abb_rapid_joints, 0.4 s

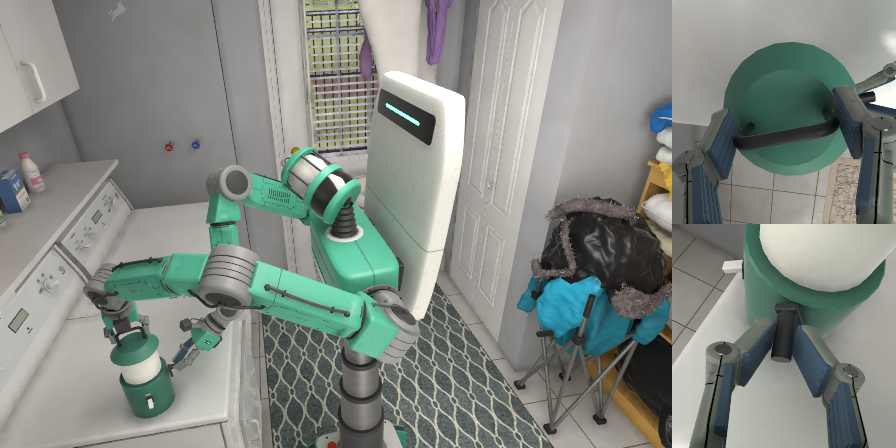R joints 128 -11 36 114 40 49 -36, 529 2 119, 77 16 -62, 21 -98 0, 15. L joints 126 -3 37 63 -14 -56 -49, 622 -2 249, 8 -34 -94, -98 -20 -1, 65. Torso joints 411. Base. Camera 288 936 998, -21 -85 -48, -97 25 -4
T_ROB_R: MoveAbsJ [127.7,-11.3,36.5,113.8,39.6,48.6,-35.6], vmax, fine, tool0;
T_ROB_R: g_MoveTo 14.9;
T_ROB_L: MoveAbsJ [125.5,-2.8,37.1,62.7,-14.1,-56.3,-49.3], vmax, fine, tool0;
T_ROB_L: g_MoveTo 65.2;
Set_torso [411.3];
Set_base [0.0,0.0,0.0];

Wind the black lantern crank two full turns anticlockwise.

T_ROB_R: MoveAbsJ [121.1,-12.0,38.4,110.3,39.1,52.6,-38.1], vmax, fine, tool0;
T_ROB_R: g_MoveTo 12.5;
T_ROB_L: MoveAbsJ [124.4,-3.2,36.9,61.6,-14.1,-56.6,-49.2], vmax, fine, tool0;
T_ROB_L: g_MoveTo 55.6;
Set_base [0.1,0.1,0.0];
